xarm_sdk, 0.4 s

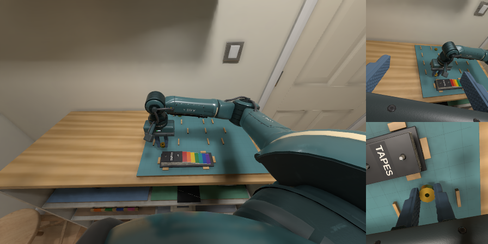R 445 -144 51, 1 -1 -100, 50 87 0, 22. L 344 134 422, 63 -66 -41, -72 -70 3, 110. Base. Head -31 40. Camera 102 -44 467, 66 -39 -64, -51 -86 0
right.set_servo_cartesian([444.6, -144.1, 50.9, -180.0, 0.6, 149.9])
right.set_gripper_position(172)
left.set_servo_cartesian([344.4, 133.6, 421.9, 175.6, -65.8, -41.9])
left.set_gripper_position(850)
base.move(0.0, 0.0, 0.0)
head.move(-30.8, 40.0)

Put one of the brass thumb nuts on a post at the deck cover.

right.set_servo_cartesian([418.7, -153.7, 89.4, -179.6, 0.6, 174.8])
right.set_gripper_position(75)
left.set_servo_cartesian([344.3, 133.6, 421.9, 175.6, -65.8, -41.9])
head.move(-30.6, 40.0)
